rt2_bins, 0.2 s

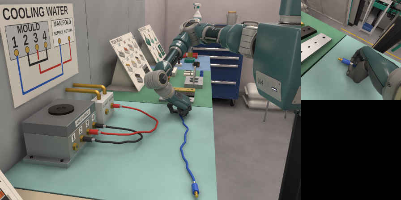R 273 -345 -4, -5 -37 -93, -99 15 -1, 0, tips 18 35 106, 19 56 107, 6 44 68, -10 40 61, -21 40 55. Base. Camera 532 715 456, -12 -93 -34, -99 12 0

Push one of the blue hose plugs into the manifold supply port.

0 128 128 129 128 128 128 255 129 129 128 129 127 127 128 128 127 128 128 127 128 129 126 128 128 128
